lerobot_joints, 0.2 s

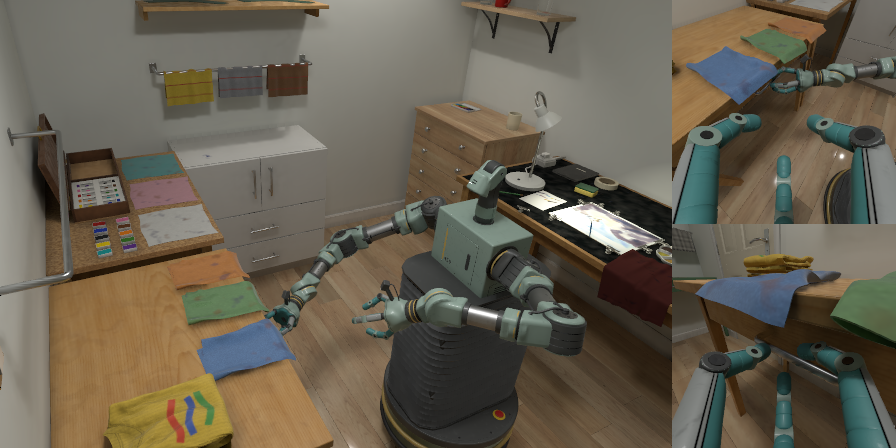R joints 60 30 -74 70 -139 -5 -33, 745 -80 724, 76 64 -9, 52 -69 -50, 36, tips 0 -26 147, 22 13 147, -22 13 146. L joints 121 57 -116 116 -83 30 -68, 541 141 909, 49 -68 -55, -55 -73 42, 59, tips 0 38 146, 33 -19 146, -32 -19 146. Torso joints 138. Base. Camera 1115 1023 1822, -40 -76 -50, -89 44 4
{"right_j1.pos": 59.8, "right_j2.pos": 30.3, "right_j3.pos": -74.2, "right_j4.pos": 69.9, "right_j5.pos": -139.0, "right_j6.pos": -5.2, "right_j7.pos": -32.8, "right_grip.pos": 25, "right_thumb_x.pos": 0.0, "right_thumb_y.pos": -26.0, "right_thumb_z.pos": 146.9, "right_index_x.pos": 22.3, "right_index_y.pos": 12.9, "right_index_z.pos": 146.6, "right_middle_x.pos": -22.1, "right_middle_y.pos": 12.8, "right_middle_z.pos": 146.5, "left_j1.pos": 121.1, "left_j2.pos": 57.2, "left_j3.pos": -116.4, "left_j4.pos": 116.0, "left_j5.pos": -82.7, "left_j6.pos": 30.5, "left_j7.pos": -68.4, "left_grip.pos": 42, "left_thumb_x.pos": 0.0, "left_thumb_y.pos": 37.7, "left_thumb_z.pos": 146.3, "left_index_x.pos": 32.5, "left_index_y.pos": -18.7, "left_index_z.pos": 146.2, "left_middle_x.pos": -32.4, "left_middle_y.pos": -18.9, "left_middle_z.pos": 146.2, "t1.pos": 137.8, "forward.pos": 0.0, "left.pos": 0.0, "turn_left.pos": 0.0}

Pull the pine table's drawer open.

{"right_j1.pos": 64.3, "right_j2.pos": 27.3, "right_j3.pos": -80.6, "right_j4.pos": 62.3, "right_j5.pos": -136.3, "right_j6.pos": -10.4, "right_j7.pos": -28.3, "right_grip.pos": 25, "right_thumb_x.pos": 0.0, "right_thumb_y.pos": -26.0, "right_thumb_z.pos": 146.5, "right_index_x.pos": 22.7, "right_index_y.pos": 12.9, "right_index_z.pos": 146.5, "right_middle_x.pos": -22.4, "right_middle_y.pos": 12.8, "right_middle_z.pos": 146.3, "left_j1.pos": 121.0, "left_j2.pos": 57.2, "left_j3.pos": -116.4, "left_j4.pos": 116.0, "left_j5.pos": -82.6, "left_j6.pos": 30.5, "left_j7.pos": -68.5, "left_grip.pos": 42, "left_thumb_x.pos": 0.0, "left_thumb_y.pos": 37.8, "left_thumb_z.pos": 146.3, "left_index_x.pos": 32.6, "left_index_y.pos": -18.9, "left_index_z.pos": 146.2, "left_middle_x.pos": -32.4, "left_middle_y.pos": -19.0, "left_middle_z.pos": 146.2, "t1.pos": 137.9, "forward.pos": 0.2, "left.pos": -0.2, "turn_left.pos": 0.0}
